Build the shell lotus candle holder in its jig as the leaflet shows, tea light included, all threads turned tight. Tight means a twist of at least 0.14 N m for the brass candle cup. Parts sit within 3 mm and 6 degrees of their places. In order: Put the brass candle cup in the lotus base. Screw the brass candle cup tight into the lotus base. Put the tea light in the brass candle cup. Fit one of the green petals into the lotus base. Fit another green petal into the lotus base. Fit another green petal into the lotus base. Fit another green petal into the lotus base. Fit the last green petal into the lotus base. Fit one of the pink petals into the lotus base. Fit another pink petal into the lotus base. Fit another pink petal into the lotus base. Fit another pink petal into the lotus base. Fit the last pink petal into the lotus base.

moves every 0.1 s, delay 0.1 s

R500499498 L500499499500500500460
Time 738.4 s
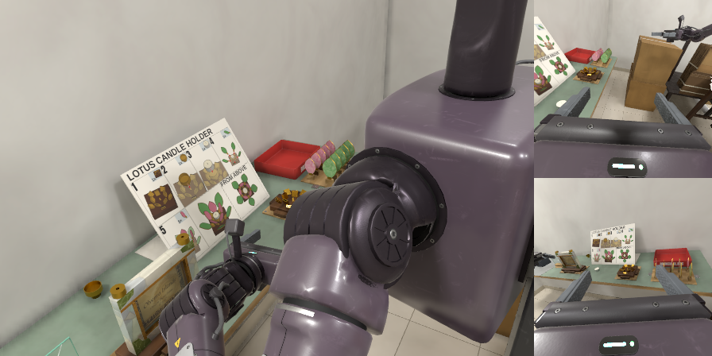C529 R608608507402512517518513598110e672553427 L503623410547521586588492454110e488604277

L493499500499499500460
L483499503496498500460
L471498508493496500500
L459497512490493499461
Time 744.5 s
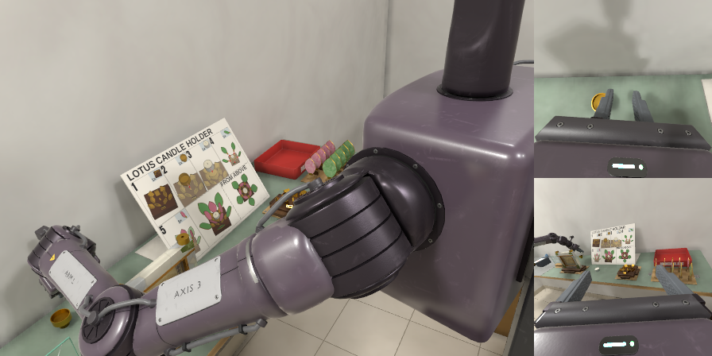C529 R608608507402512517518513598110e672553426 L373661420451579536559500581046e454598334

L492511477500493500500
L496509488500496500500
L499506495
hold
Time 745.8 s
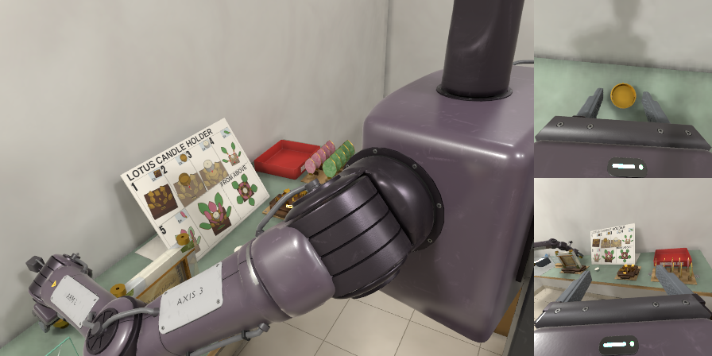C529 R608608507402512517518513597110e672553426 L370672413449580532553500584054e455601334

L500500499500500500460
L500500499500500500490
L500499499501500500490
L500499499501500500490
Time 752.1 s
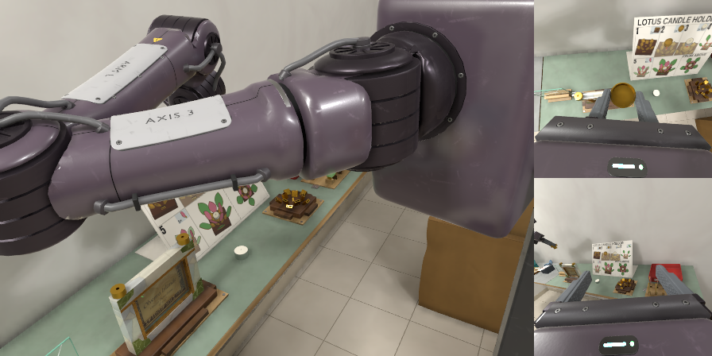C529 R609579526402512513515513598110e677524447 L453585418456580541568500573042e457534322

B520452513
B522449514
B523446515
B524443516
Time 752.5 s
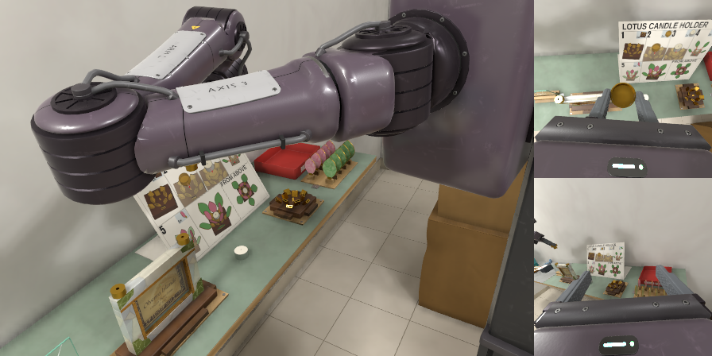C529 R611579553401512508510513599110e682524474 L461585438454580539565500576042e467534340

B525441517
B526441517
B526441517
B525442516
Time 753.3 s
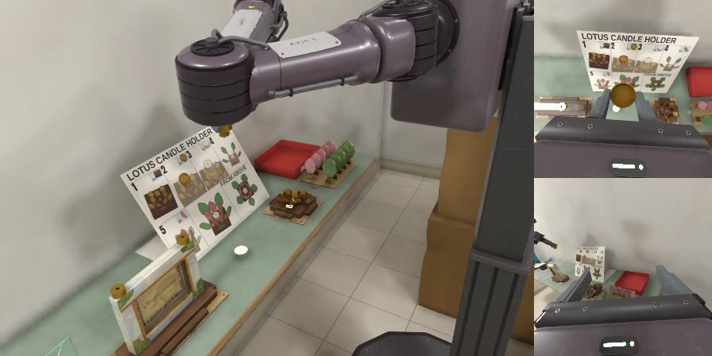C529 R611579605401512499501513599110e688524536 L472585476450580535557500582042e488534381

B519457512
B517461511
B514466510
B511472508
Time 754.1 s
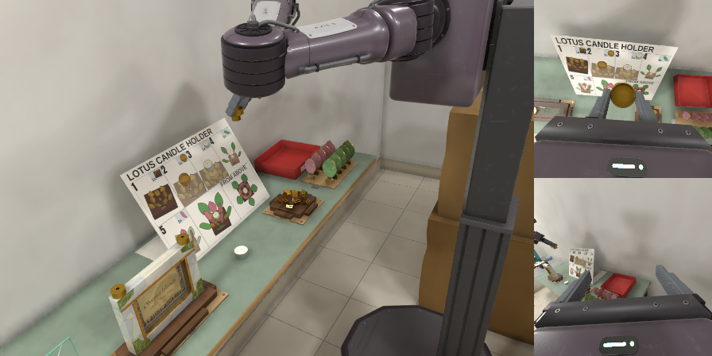C529 R609579632401512494496513599110e690523566 L476585496449580532553500585042e497534401

hold
hold
hold
hold
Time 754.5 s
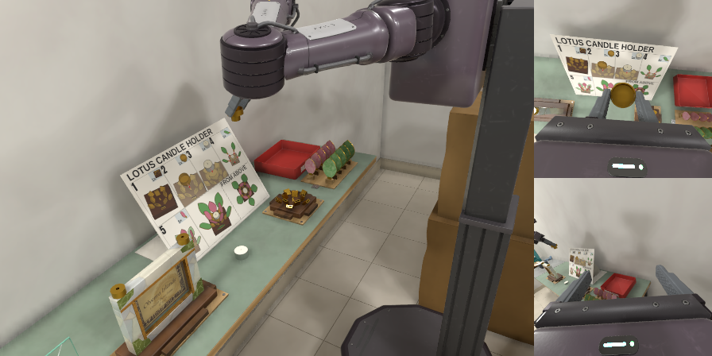C529 R608579630401512494496513599110e689524566 L476585495449579532553500585042e497534402

hold
hold
hold
hold
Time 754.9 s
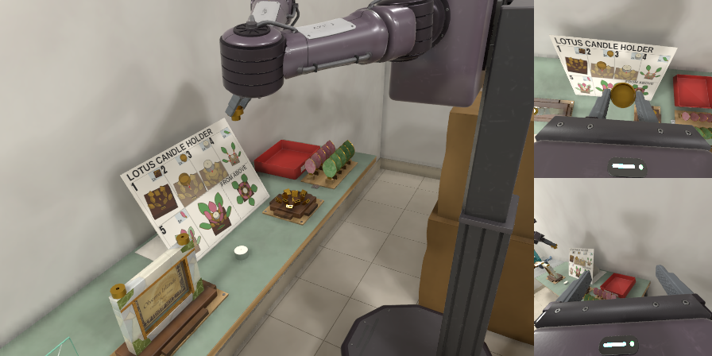C529 R608579631401512494496513599110e689524566 L476585496449580532553500585042e497534402

hold
L505508502e496499504
L510519507e494498510
L516529513e490497519
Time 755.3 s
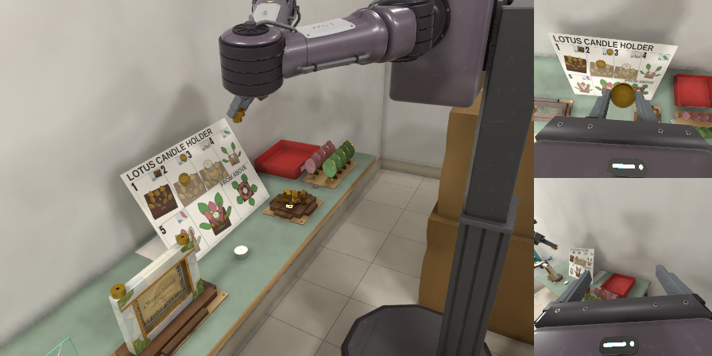C529 R609579631401512494496513599110e689524566 L478589497449579532553500585042e496534404

L520538516e487498526
L521542516e488506530
L523544516e489515533
L523545516
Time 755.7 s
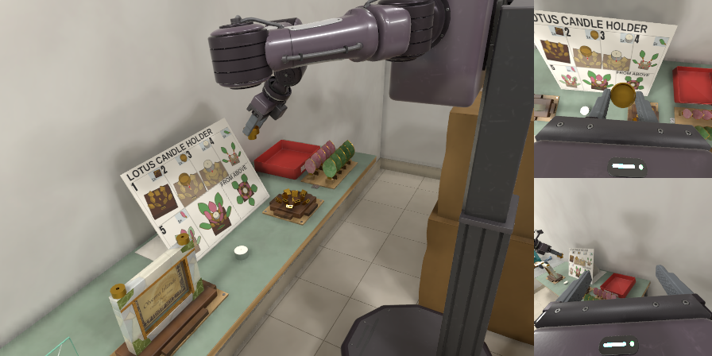C529 R608579631401512494496513599110e689524566 L487607505448580532553500585042e490536417

L523544517
L523544517
L523544517
L523544517
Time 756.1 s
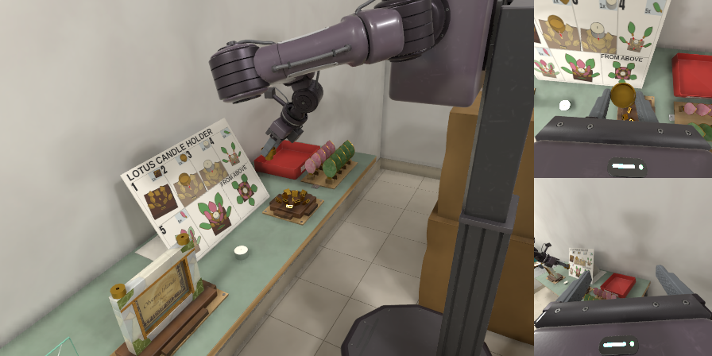C529 R608579631401512494496513599110e689524566 L498630515448580532553500585042e489548432

L523543517
L523543517
L522542517
L518537513
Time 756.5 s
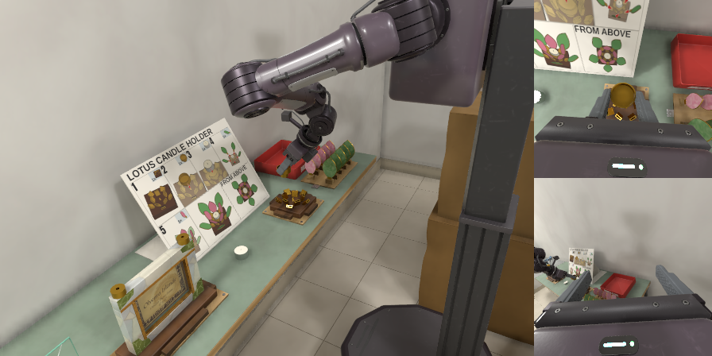C529 R609579631401512494496513599110e690523566 L506647522448579532553501585042e492559446

L512531509
L506524504
L503518501
L501509499
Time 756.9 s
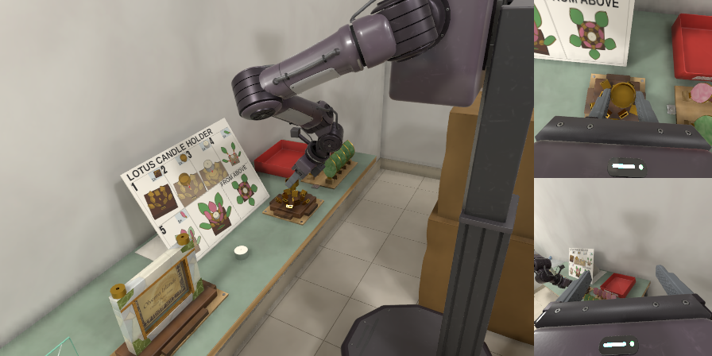C529 R609579631401512494496513599110e690523566 L510659525448579532553500585042e494562453

L500502498500501500500
hold
hold
hold
L500501495
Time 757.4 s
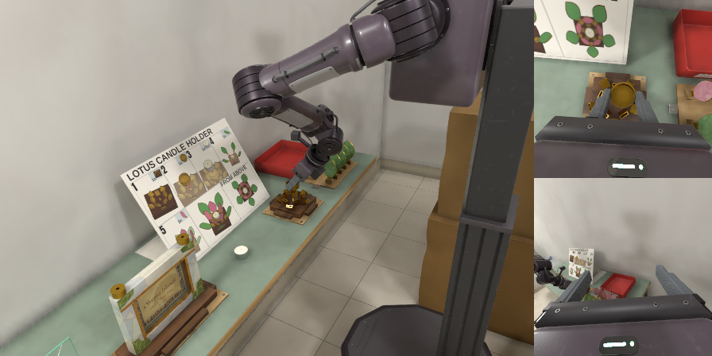C529 R609579631401512494496513599110e690523566 L510659525449579533554500584042e494562454

L500503491
L499504490
L499503491
L500502494
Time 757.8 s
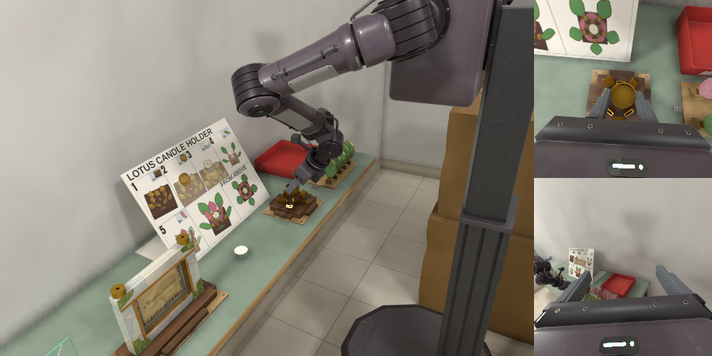C529 R608579631401512494496513599110e690523566 L509661521449579533554500584042e493560453

hold
hold
L500499499
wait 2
L500500499
L500501499
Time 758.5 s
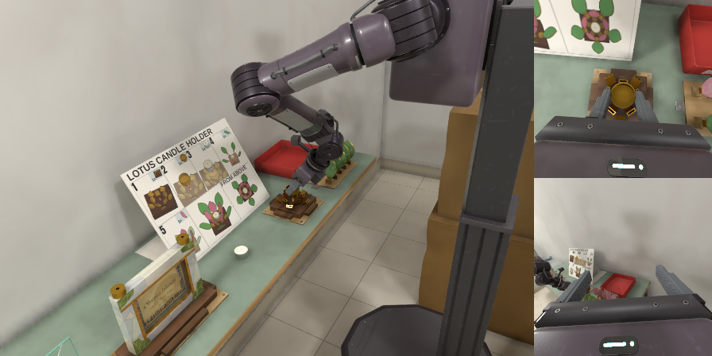C529 R608579631401512494496513599110e690523566 L509661521449579533554500584042e493560453

L500502499
L500502499
L500503499
L501504499
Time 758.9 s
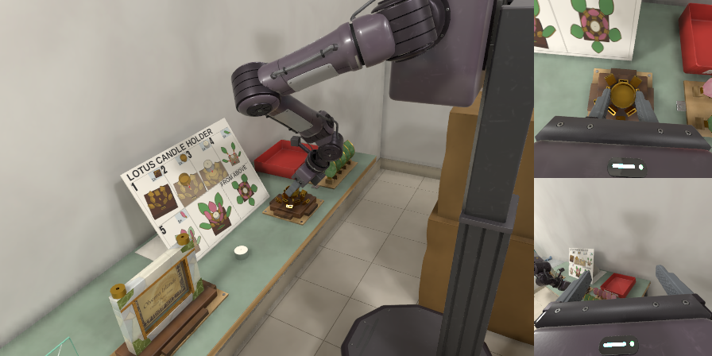C529 R609579631401512494496513599110e690523566 L509662521449579533554500584042e493560454

L501504499
L500499499
L500497499
hold
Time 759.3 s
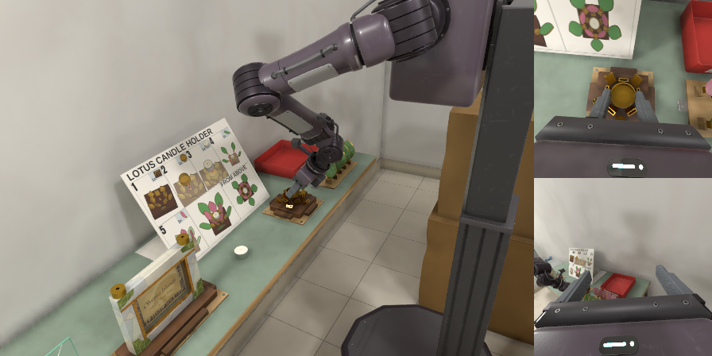C529 R609579631401512494496513599110e690523566 L509663521449579532554500584042e493560454

hold
hold
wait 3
L500498499
hold
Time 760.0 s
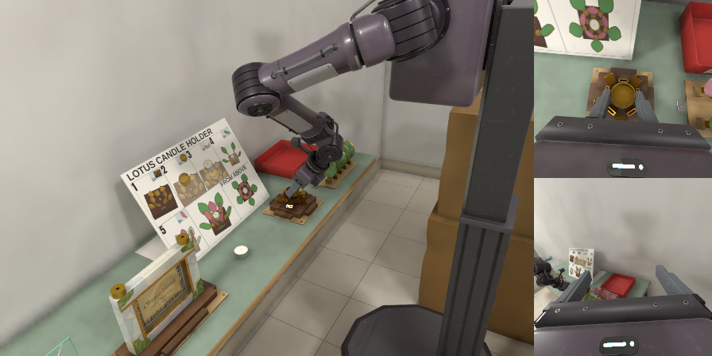C529 R609579631401512494496513599110e690523566 L509663521449579533554500584042e493561454

hold
L500501498
L500503498
L501503499
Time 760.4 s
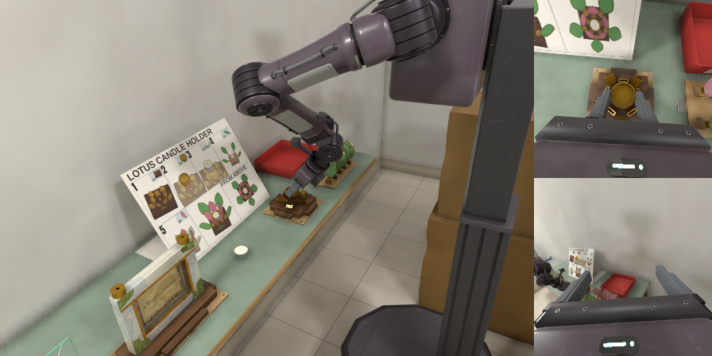C529 R609579631401512494496513599110e690523566 L509663521449579532554500584042e494561454

L501503499
L500504499
L500504499
L500503499
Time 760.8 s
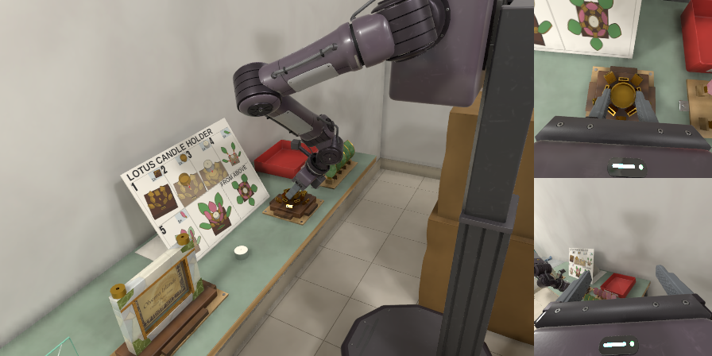C529 R609579631401512494496513599110e690523566 L509665521448579532554501584042e494561455

L500499499
hold
hold
hold
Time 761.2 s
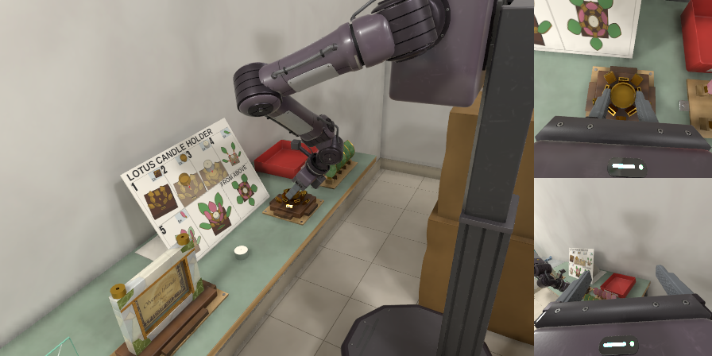C529 R609579631401512494496513599110e689524566 L509665521449579532554500584042e494561455

hold
hold
L500500498500500500511
hold
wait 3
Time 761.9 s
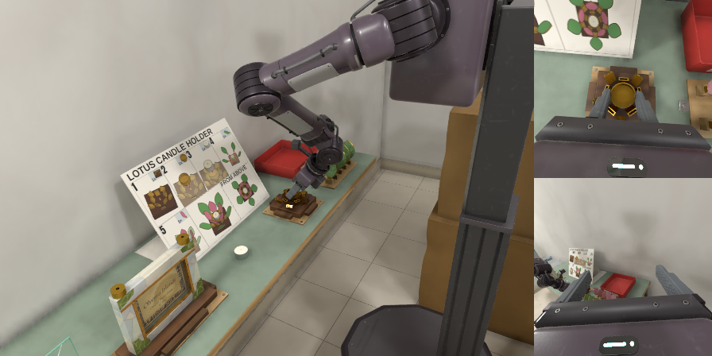C529 R609579631401512494496513599110e690523566 L509665521449579532554501584053e494561455

L500499499
L501499499499500497500
L501500499493500487500
L500500499487500479500
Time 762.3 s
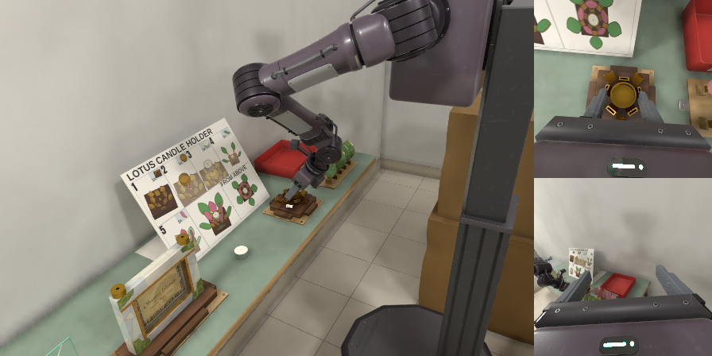C529 R609579631401512494496513599110e690523566 L509665521456585529554500584053e493561452

L499500498485500477500
L500500498484500476500e500496510
L501499499484500476500
L501498500487500479500
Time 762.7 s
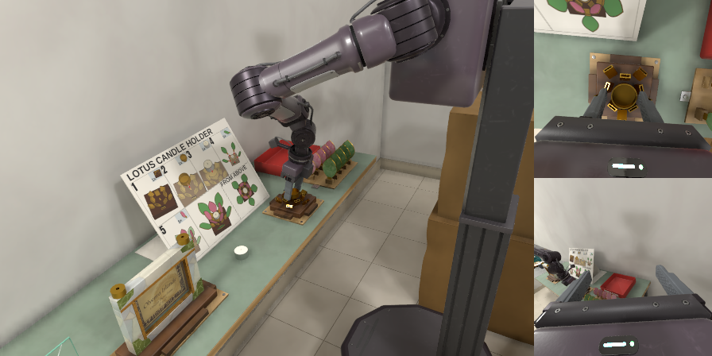C529 R608579631401512494496513599110e690524566 L509665521493600504554500584053e494561454

L502499499493500487500
L502499498498500496460
L501499497500500500460
L500499498500500500460
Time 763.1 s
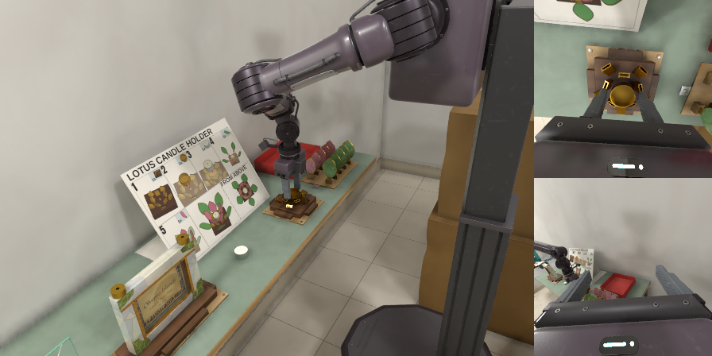C529 R609579631401512494496513599110e690523566 L509665521500600500554499584053e494561456

L500500499
hold
L500500499500500501460
L500500499500500501490
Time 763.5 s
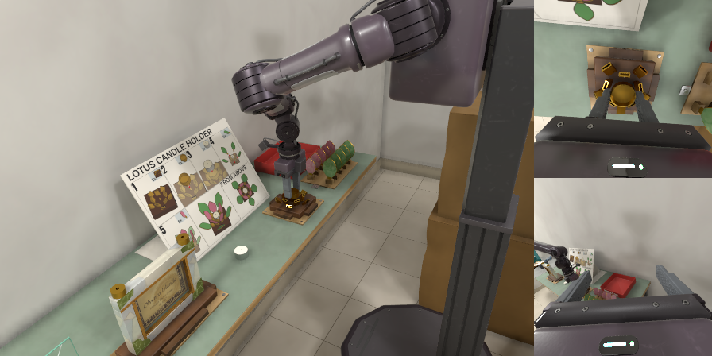C529 R609579631401512494496513599110e690524566 L509665521500600500554500584042e494561457

L500500499500500500490
L500500499500506500490
L500500499500525500500
L500500499500542500500
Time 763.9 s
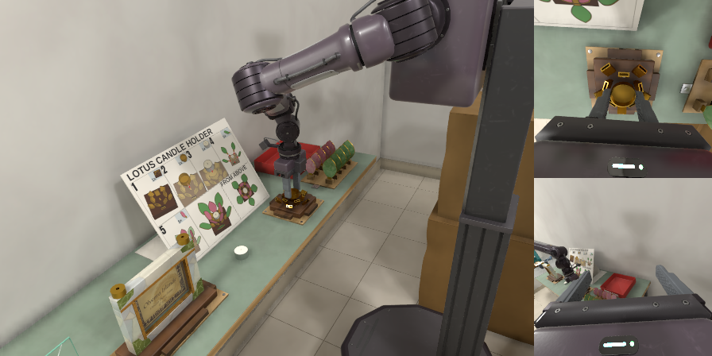C529 R609579631401512494496513599110e690524566 L509665521501600500567500574042e494560457

L501500499500549500500
L501500499501550500500
L501500499501550500500e499484513
L501500499500550500500
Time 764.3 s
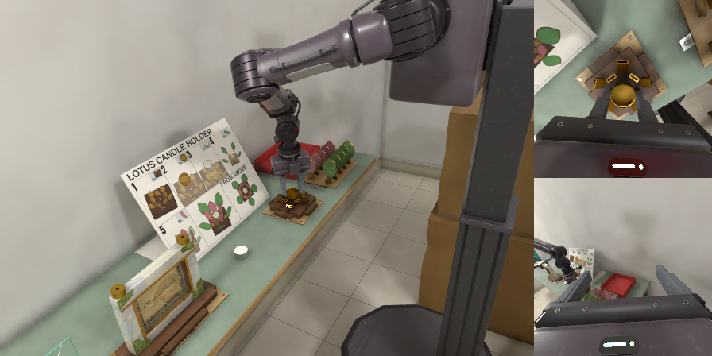C529 R608579631401512494496513599110e689523566 L509665521500600500600500508042e493553461

L501500499500550500500
L501500499501549500500
L501500499501550500500e501492508
L501500499500550500500e501498503
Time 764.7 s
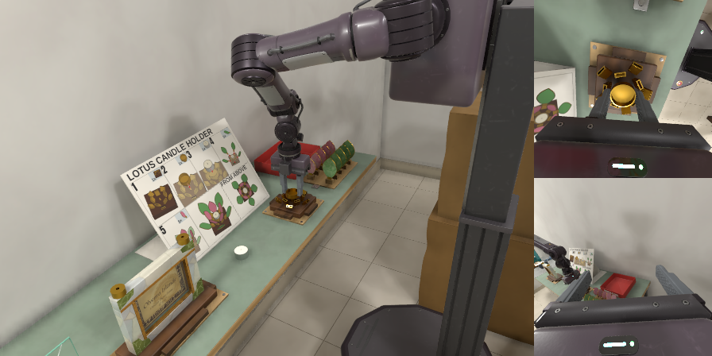C529 R608579631401512494496513599110e690524566 L509665521501600500578500438042e493547466

L501500499500550501500e501500502
L501500499501550500500
L500500499501550500500
L500500499501543500500
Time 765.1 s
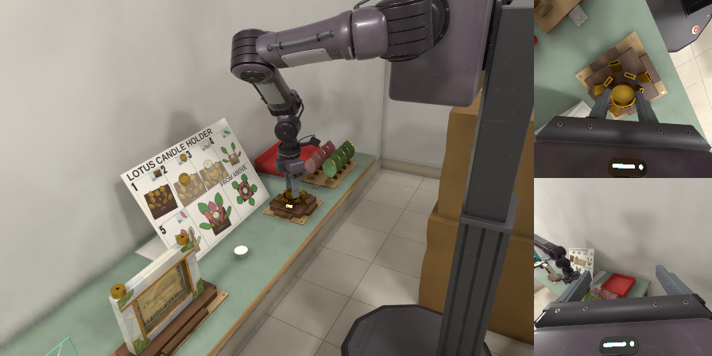C529 R609579631401512494496513599110e690523566 L509665521501600500514500401042e493544468

L500500499500524501500
L500500499500508501500
hold
hold
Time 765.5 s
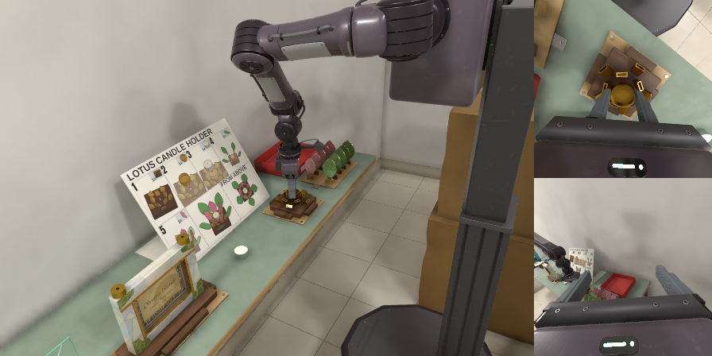C529 R608579631401512494496513599110e690523566 L509665521500600500492500400042e494542470

L500500499500499500511
hold
hold
hold
hold
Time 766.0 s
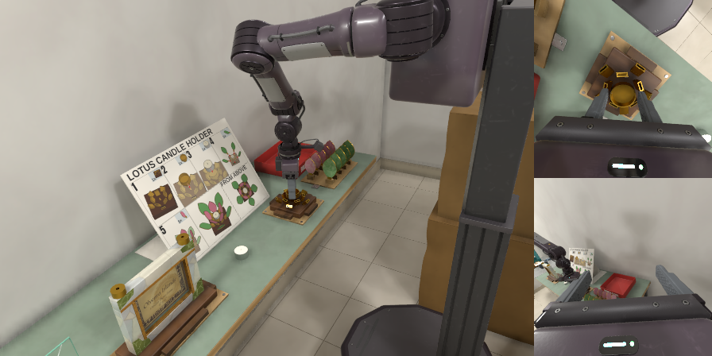C529 R609579631401512494496513599110e690523566 L509665521500600500493500400053e494543470

hold
L501500498501493500500
L501500499501472500500
L500499499500454500500
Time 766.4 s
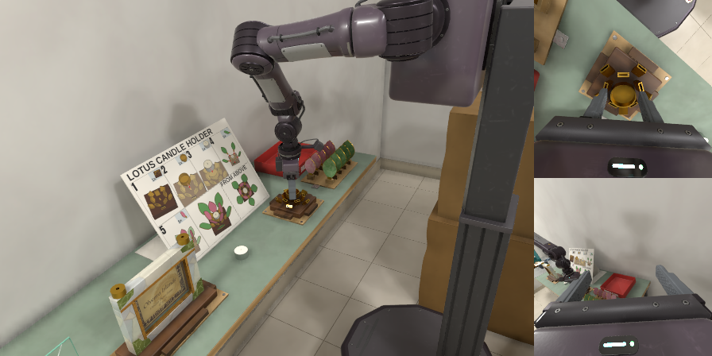C529 R609579631401512494496513599110e690523566 L510665521500600500511500401053e493544468

L500499499500446500500
L500500498500445500500
L500500498500445500500
L500499499500445500500
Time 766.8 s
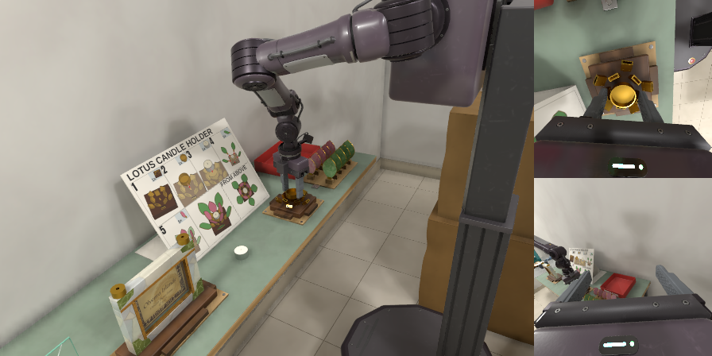C529 R609579631401512494496513599110e690523566 L509665521500600500586500449053e493552462

L501499499500444500500
L500500499500445500500
L500500499500445500500
L500500498500445500500
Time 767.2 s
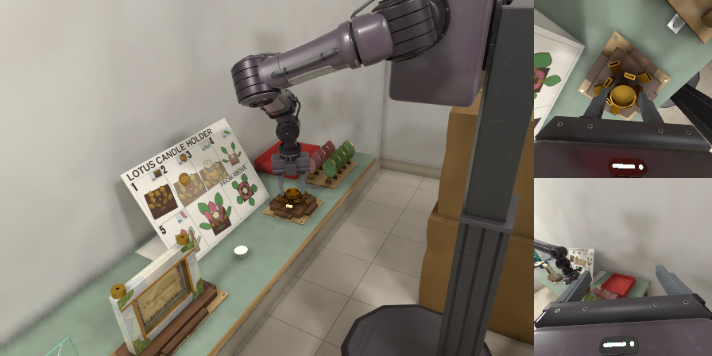C529 R609579631401512494496513599110e690523566 L509665521500600500598500520053e494559458

L501500499501445500500
L501499499500445500500
L500499498500445500500e505512496
L500500499500445500500
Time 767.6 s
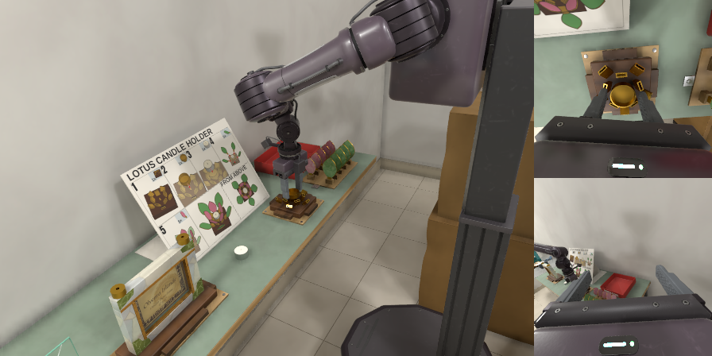C529 R609579631401512494496513599110e690523566 L509665521500600500550500586053e496566454

L500500499500444500500
L500500499500444500500
L501499499500445500500
L501499499500445500500
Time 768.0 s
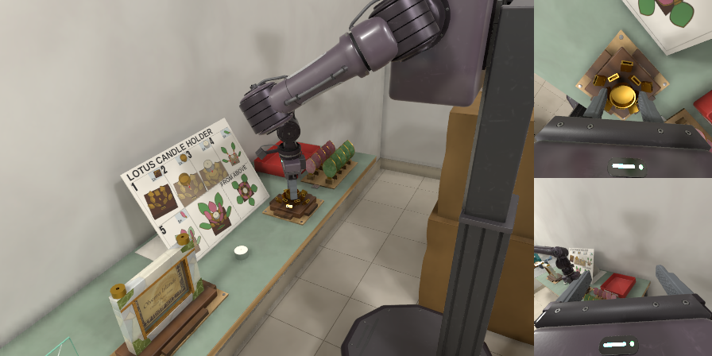C529 R608579631401512494496513599110e690523566 L509665521500600500469500595053e499572451

L500500499500445500500
L500500498500445500500
L501499499500445500500e505508499
L501499499500445500500e501502502
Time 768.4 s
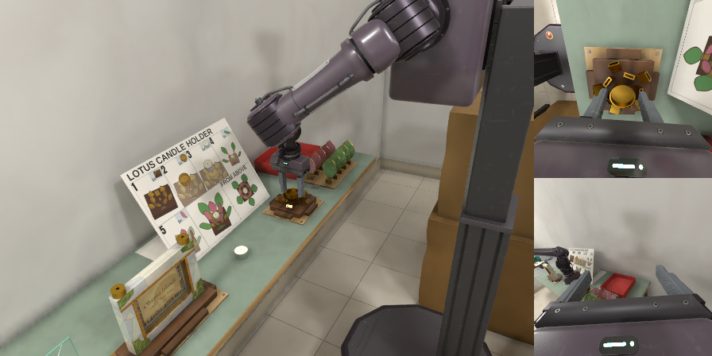C529 R609579631401512494496513599110e690523566 L509665521500600500408500540053e502577449

L500499499500445500500e500499502
L500500499500445500500e500500502
L500500499500445500500e499499502
L500499499500445500500e501501501
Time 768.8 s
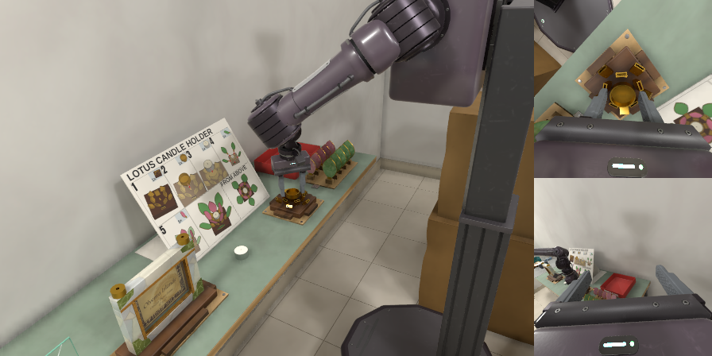C529 R609579631401512494496513599110e690524566 L509665521500600500409500459053e502577450

L500499499500444500500
L501500498500444499500
L501500498500445499500
L501499499500452500460
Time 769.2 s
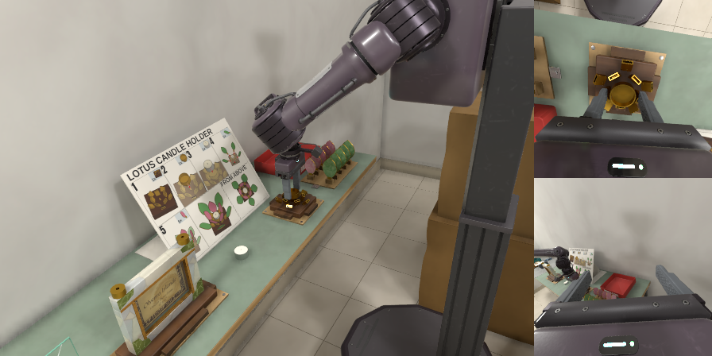C529 R609579631401512494496513599110e690523566 L509665521501600500470500405053e505581448

L501499499500473500460
L500500499500492500460
hold
L500500498501500500460
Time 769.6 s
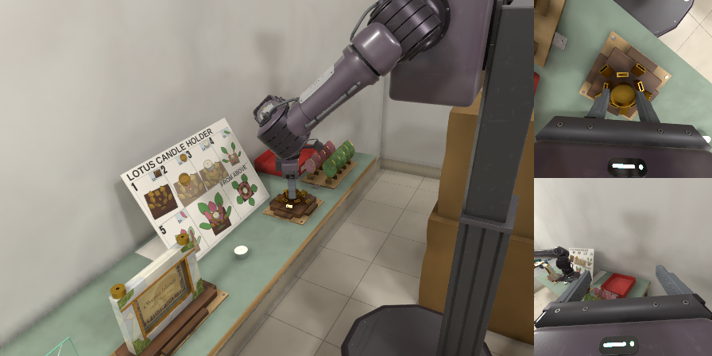C529 R609579631401512494496513599110e690523566 L509665521501600500494500400042e506583448

L500499499501500500490e497497501
L500499499500507500490
L500499499500528501490
L500499499501547501500
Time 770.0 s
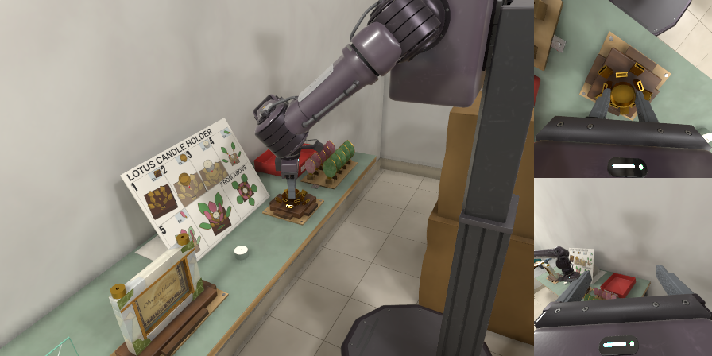C529 R608579631401512494496513599110e690524566 L509665521500600500476500403042e505581448

L500499499501554500500e487482506
L500500499500555500500e486478509
L500499499500555500500
L500499499500555500500
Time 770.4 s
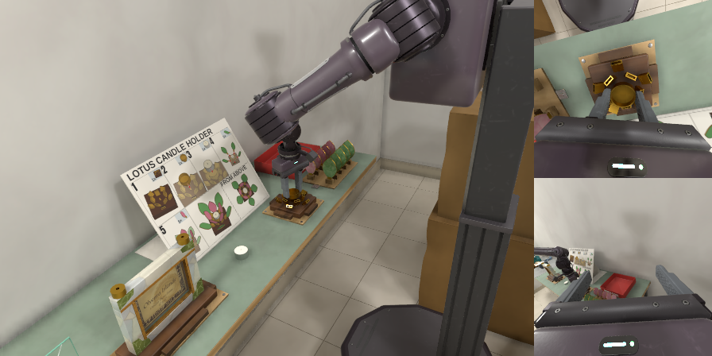C529 R609579631401512494496513599110e690523566 L509665521500600500412500452042e500574451

L500499499500556500500
L500499499501556500500e493485507
L500500499501555500500
L500500499501555500500
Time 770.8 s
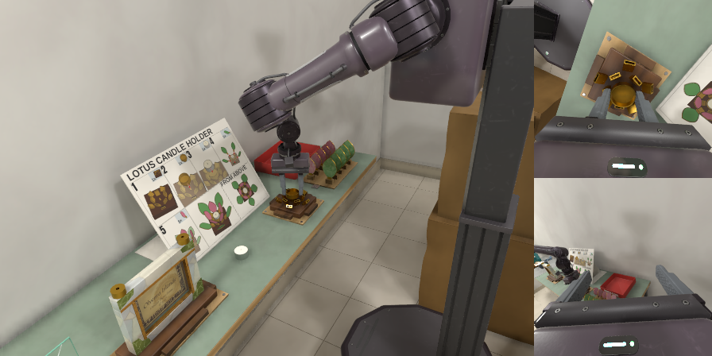C529 R609579631401512494496513599110e689523566 L509665521501600500406501534042e497568453

L500499499500555501500
L500500499500555501500
L500500499501555500500
L500500499501555500500
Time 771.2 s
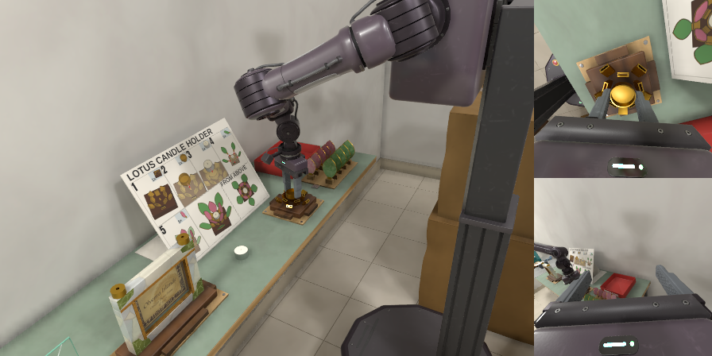C529 R609579631401512494496513599110e689523566 L509665521501600500472500596042e495562456

L500500499501555501500
L500500499501556501500
L500500499501556501500
L500500499501555500500
